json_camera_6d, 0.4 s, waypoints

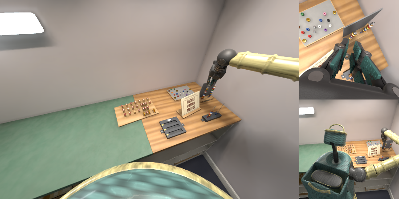R 458 -134 750, 17 41 90, 91 28 -30, 15. Base. Camera 669, 0 -73 -68
{"arm": {"position": [0.458, -0.134, 0.750], "rotation": [0.371, -0.870, 0.325, 0.912, 0.277, -0.301], "gripper": 0.015}, "base": [0.000, 0.000, 0.000]}

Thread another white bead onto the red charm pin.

{"arm": {"position": [0.467, -0.053, 0.701], "rotation": [0.167, -0.909, 0.382, 0.983, 0.125, -0.134], "gripper": 0.013}, "base": [0.000, 0.000, 0.000]}
